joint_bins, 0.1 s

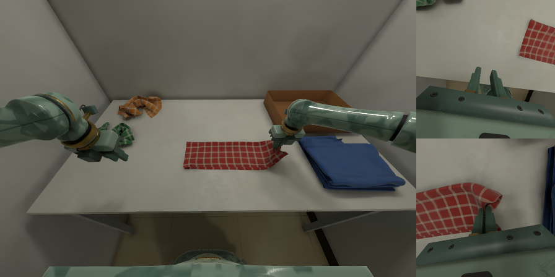R joints 91 50 -104 89 104 -79 64, 534 -305 65, 10 1 -100, 1 -100 0, 3. L joints 90 74 -84 133 108 -96 89, 397 281 183, 20 -9 -98, -2 -100 8, 22. Torso joints 321. Base. Head 0 49. Camera 151 0 554, 66 0 -75, 0 -100 0

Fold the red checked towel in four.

131 125 128 132 130 124 135 4 128 128 128 128 128 128 128 51 128 128 128 128 128 128
